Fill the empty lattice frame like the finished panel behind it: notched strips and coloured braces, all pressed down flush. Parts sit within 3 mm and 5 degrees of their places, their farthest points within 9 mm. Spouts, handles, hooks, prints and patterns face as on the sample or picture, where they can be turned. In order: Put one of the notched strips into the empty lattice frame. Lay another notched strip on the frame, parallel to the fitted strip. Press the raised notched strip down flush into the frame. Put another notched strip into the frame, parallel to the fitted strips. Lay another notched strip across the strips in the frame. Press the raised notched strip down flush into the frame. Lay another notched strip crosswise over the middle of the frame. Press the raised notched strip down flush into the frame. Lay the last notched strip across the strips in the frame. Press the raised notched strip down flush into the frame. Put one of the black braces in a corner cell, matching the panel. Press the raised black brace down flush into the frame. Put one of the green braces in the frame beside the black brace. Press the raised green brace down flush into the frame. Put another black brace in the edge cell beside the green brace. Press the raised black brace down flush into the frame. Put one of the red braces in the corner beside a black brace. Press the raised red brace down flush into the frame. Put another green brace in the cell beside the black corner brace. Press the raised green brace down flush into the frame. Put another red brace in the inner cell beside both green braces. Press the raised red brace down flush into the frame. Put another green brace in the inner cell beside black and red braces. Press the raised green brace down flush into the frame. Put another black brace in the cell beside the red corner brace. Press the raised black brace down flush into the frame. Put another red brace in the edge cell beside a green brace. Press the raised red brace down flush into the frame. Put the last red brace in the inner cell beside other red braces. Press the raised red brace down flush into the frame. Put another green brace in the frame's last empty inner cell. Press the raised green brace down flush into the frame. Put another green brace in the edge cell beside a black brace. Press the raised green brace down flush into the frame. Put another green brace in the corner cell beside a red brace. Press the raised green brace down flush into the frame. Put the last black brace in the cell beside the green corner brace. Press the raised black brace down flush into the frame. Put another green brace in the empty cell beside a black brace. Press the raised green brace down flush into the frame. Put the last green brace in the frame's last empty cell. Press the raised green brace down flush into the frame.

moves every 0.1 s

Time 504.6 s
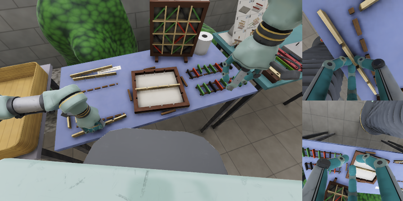C557 R564580320500600500400500507020t500482647i516509646m484509646e624542292 L435644308500600499458500591002t500511646i505494644m495494644e370576286

Lt500474483i474518476m525517477
hold
hold
L500492499
L501485499
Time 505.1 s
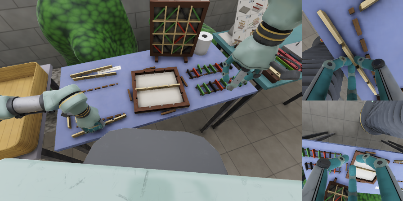C557 R564580320500600500400500507020t500482647i516509646m484509646e624542292 L435644308500600499458501591002t500511646i505494644m495494644e370576286

L501474500
L504468502501501500500
L513469507500502500500
L526476514500503500500
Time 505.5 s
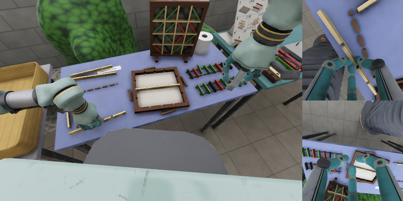C557 R564580320500600500400500507020t500482647i516509646m484509646e624542292 L437636309500600500459500591002t500511646i505494644m495494644e370573288

L542485523500505500500
L554493531501506501500
L561497535501507501500
L564498537501507501500
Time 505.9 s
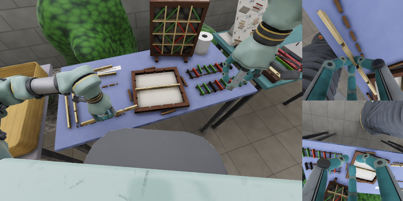C557 R564580320500600500400500507020t500482647i516509646m484509646e624542292 L452632318499600500465499594002t500511646i505494644m495494644e384576304

L565498536501508500500
L565498536501508500500
L565499537501508500500
L564500537501507500500
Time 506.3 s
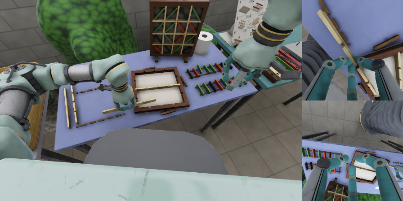C557 R564580320500600500400500507020t500482647i516509646m484509646e624542291 L473632330499600501473499596002t500511646i505494644m495494644e404577319

L564502537501507500500
L564505537501507500500
L562508535501507500500
L557509533502507500500
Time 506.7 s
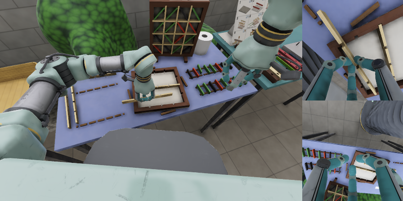C557 R564580320500600500400500507020t500482647i516509646m484509646e624542291 L494634342498600501481499598002t500511646i505494644m495494644e426576327

L545508526502506500500
L532505518
L517503509501502499500
hold
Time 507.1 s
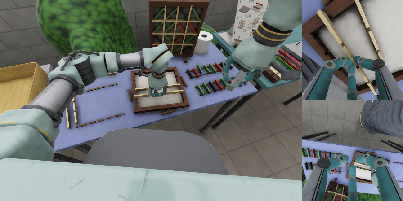C557 R564580320500600500400500507020t500482647i516509646m484509646e624542291 L506636350498600502486498599002t500511646i505494644m495494644e440576329

hold
hold
hold
hold
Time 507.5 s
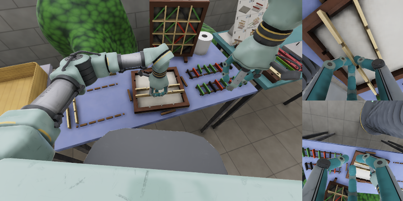C557 R564580320500600500400500507020t500482647i516509646m484509646e624542291 L507637350499600503486497599002t500511646i505494644m495494644e440576329

hold
hold
L498498499
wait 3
L498501500
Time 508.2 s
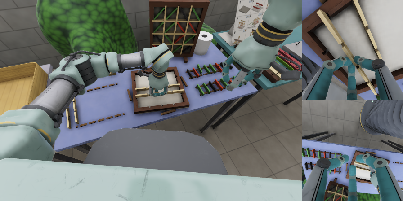C557 R564580320500600500400500507020t500482647i516509646m484509646e624542291 L507637350499600503486497599002t500511646i505494644m495494644e440576329

L498504500
L498505500e502498501
L498504499e501497501
L499503499e501497501
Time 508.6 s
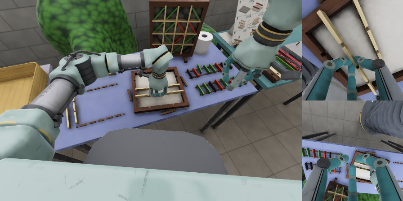C557 R564580320500600500400500507020t500482647i516509646m484509646e624542291 L507638350499600503486497599002t500511646i505494644m495494644e440576329

L499503499
L499503499
L499503499
hold
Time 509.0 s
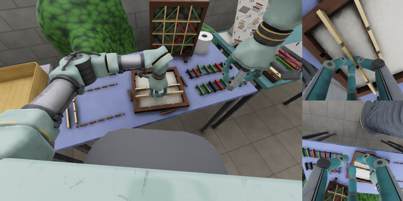C557 R564580320500600500400500507020t500482647i516509646m484509646e624542292 L507639350499600503486497599002t500511646i505494644m495494644e440576329

L499502499i475518477
hold
hold
hold
hold
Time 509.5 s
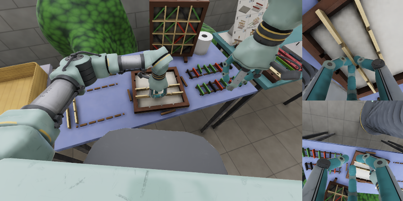C557 R564580320500600500400500507020t500482647i516509646m484509646e624542291 L507640350499600503486497599002t500511646i505494644m495494644e440576329

Lt500487493i486510490m514510490
Lt500499500i499500500m501500500
Lt500501500i501499500m499499500
Lt500502500i502499500m498499500
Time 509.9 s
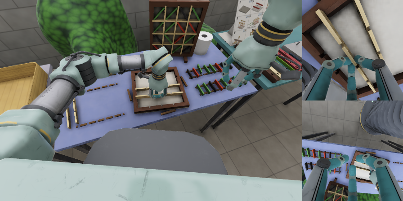C557 R564580320500600500400500507020t500482647i516509646m484509646e624542291 L507640350499600503486497599006t500513646i507492645m493492645e440576329

Lt500503499i503499499m497499499
Lt500506499i506498500m495498500
Lt500506500i508498501m493498501
Lt500504501i508498502m493498502
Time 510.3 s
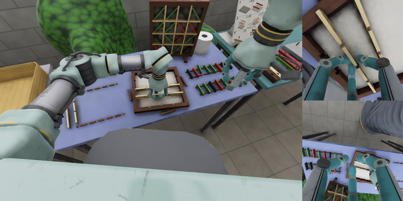C557 R564580320500600500400500507020t500482647i516509646m484509646e624542291 L507640350499600503486497599018t500519646i513491645m488491645e440576329

Lm495499502
Lm496500501
L499497499i502500501m498500501
L499494498
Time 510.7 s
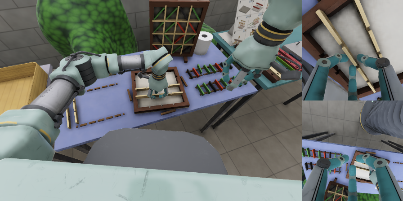C557 R564580320500600500400500507020t500482647i516509646m484509646e624542291 L507640350499600503486497599023t500520647i517490646m483490646e440576329

L499490498
L499486498
L501486501
L504488505501500500500
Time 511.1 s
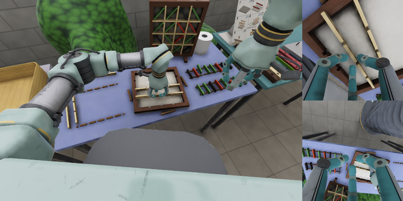C557 R564580320500600500400500507020t500482647i516509646m484509646e624542291 L507636350499600503486497599024t500520647i517490647m483490647e440574330

L507492508502500500500
L508498509503500500500
L507503507503500500500
L504507505
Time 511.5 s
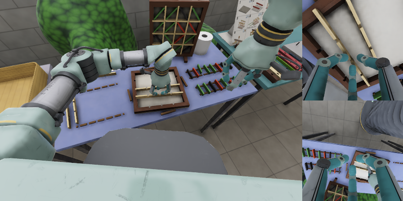C557 R564580320500600500400500507020t500482647i516509646m484509646e624542291 L510636353499600505486495599024t500520647i517490647m483490647e442573330

L501510501
L500511500
L499513499
L499512499
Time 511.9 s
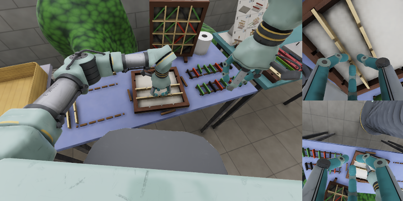C557 R564580320500600500400500507020t500482647i516509646m484509646e624542292 L510640354499600506486494599023t500520647i517490646m484490646e444575330

L499511499m499500500
L499510499
Lm498499501
L498510500m498499502
